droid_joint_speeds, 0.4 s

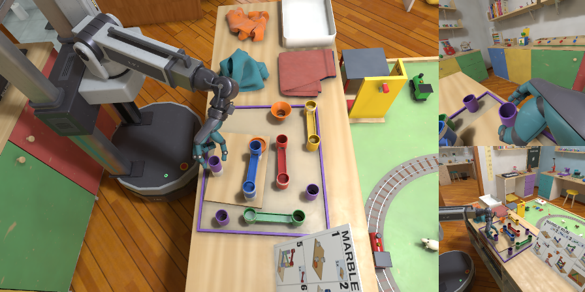R joints 29 87 54 -55 -87 150, 464 -437 858, 24 -66 -71, -94 -34 -1, 50, tips 15 15 122, 23 80 123, 7 80 123, -9 31 78, -18 32 70. Torso joints 515. Base. Camera 607 -832 1662, -13 48 -87, 99 3 -14

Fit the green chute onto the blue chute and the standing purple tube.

[0.03, 0.15, 0.020, 0.03, 0.05, -0.24, 0.47, 0.000, 0.000, 0.000, 0.000, 0.000, 0.000, 0.000, 0.000, 0.000, 0.000, 0.000, 0.000, 0.000, 0.000, 0.000, 0.000, 0.000, 0.000, 0.000]
